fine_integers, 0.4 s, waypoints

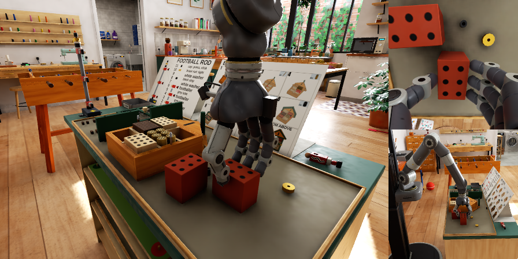R 505 -138 88, 3 0 -100, 99 -11 3, 52, tips 0 -39 176, 30 36 178, 0 36 178, -30 36 178. Camera 186 -328 309, 67 65 -36, 69 -72 0
50544,-13837,8784,23245,20810,287,5201,0,-3916,17590,3034,3609,17817,0,3615,17833,-3034,3621,17833

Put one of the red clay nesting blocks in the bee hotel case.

50525,-13837,9665,23245,20807,288,3351,0,-2576,17298,3034,2917,17701,0,2925,17717,-3034,2935,17717
